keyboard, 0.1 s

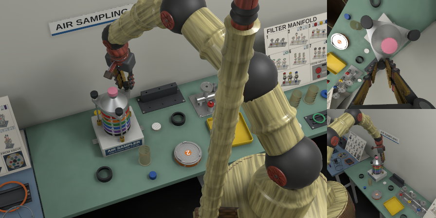R -131 1241 1109, 6 98 16, -92 -1 40, 26. Base. Camera 1500, 0 78 62, 100 -1 0

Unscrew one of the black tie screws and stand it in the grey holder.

> q4 x8
